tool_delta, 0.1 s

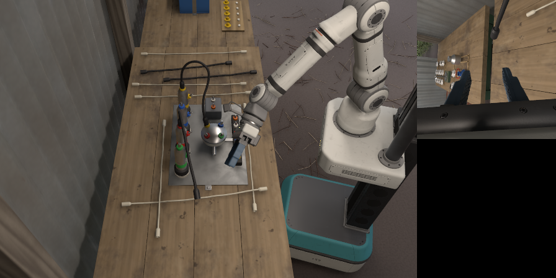R 69 932 669, -46 51 -73, -13 77 62, 47. Base. Camera 2057, 0 77 63, 100 0 0

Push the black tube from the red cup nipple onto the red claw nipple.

R525507544506509513500 B500500500
